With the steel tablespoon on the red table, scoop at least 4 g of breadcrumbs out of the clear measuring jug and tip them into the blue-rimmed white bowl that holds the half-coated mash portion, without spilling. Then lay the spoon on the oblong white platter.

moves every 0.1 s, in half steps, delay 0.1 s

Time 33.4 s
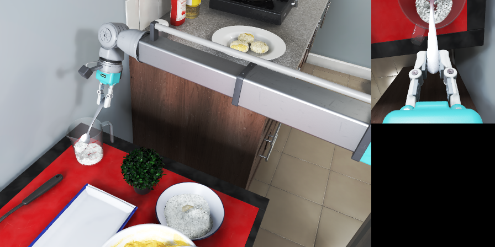C541 R449649444480592466414500551013e481604448

R522464536468500520500
R521460539468500520500
R522458536465500519500
R517458527468500517500
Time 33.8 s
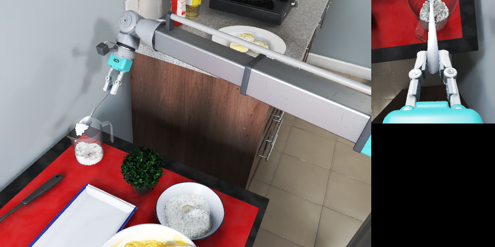C541 R454641453466575443414500551013e492604467

R511462519474500514500
R504470507483500511500
R503482505489500506500
R503490501495500503500
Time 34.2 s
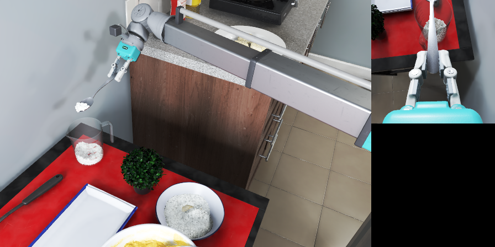C541 R456634456460561432414500551013e496604474

R500498500
hold
hold
hold
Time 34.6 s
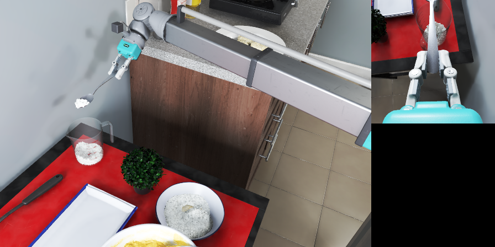C541 R456633456459559431414500551013e496604474

hold
R510500492
R521500484500502500500
R531500478
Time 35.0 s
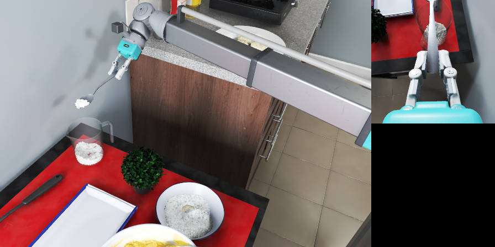C541 R457633456459559431414500551013e497604474

R537500475500502500500
R551500465500504500500
R568500453
R585500442500504500500
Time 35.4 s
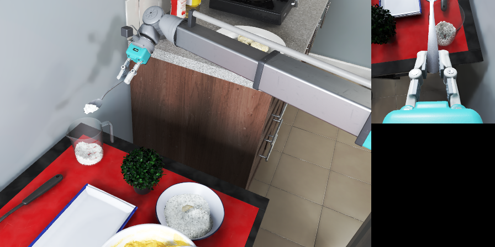C541 R465633450458560432415500553013e506604468

R592500435500506500500
R599500432500506500500
R601500431500506500500
R601502431500506500500
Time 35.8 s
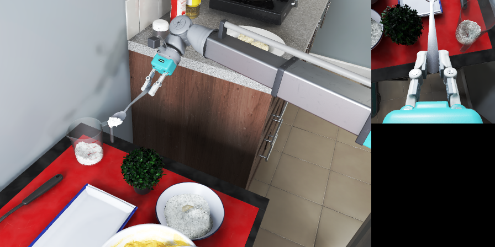C541 R485633437455560434417500556013e526604453

R602502428501506497500
R600504429501506497500
R600504429502506499500
R600508429505506497500
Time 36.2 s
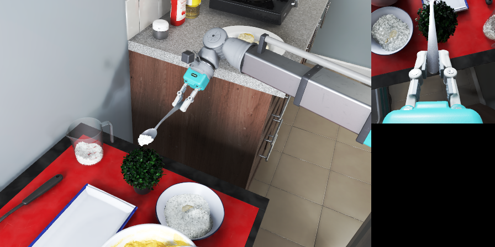C541 R509634420452561437421500561013e555604432

R594512430508506493500
R582518437510506490500
R566520445512504489500
R549520457512502489500
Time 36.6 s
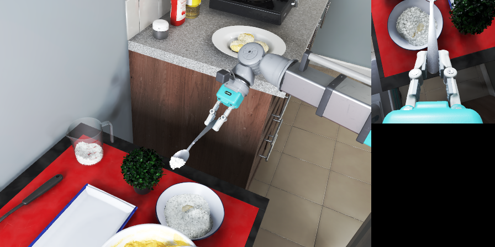C541 R528637406452567443424500564013e572604415

R537516468510502490500
R523512480508502493500
R514508488506500494500
R505504493
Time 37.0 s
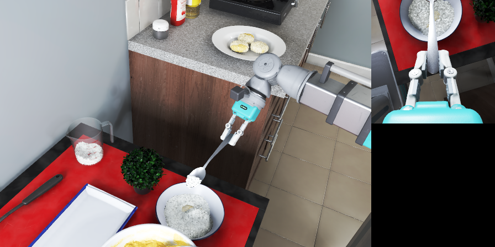C541 R535640400455573448424500565013e576604409

R501500497
hold
hold
hold
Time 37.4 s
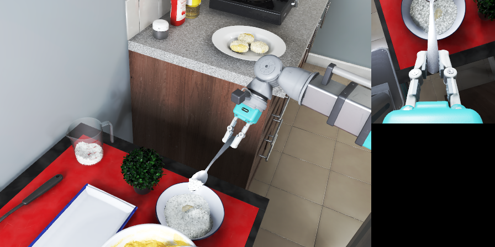C541 R536641399457574449424500565013e576604408

hold
R498502501504500500500
R496506500510496501500
R492510498515490503500
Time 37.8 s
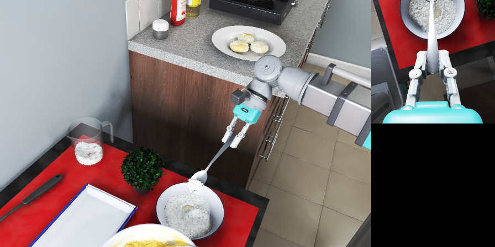C541 R535641399457576451423498564013e576604407

R487512498523484505500
R484514500528478510500
R482512501533472514500
R479510503535468517500
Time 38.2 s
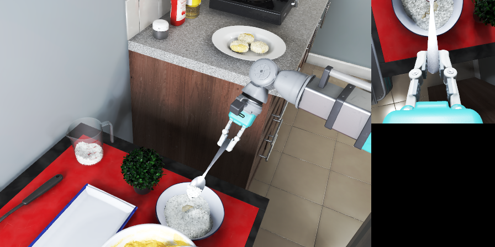C541 R533644399459581459416484552013e573604404

R480506504534464520500
R481502503530462522500
R480500502529462523500
R482498501529462523500
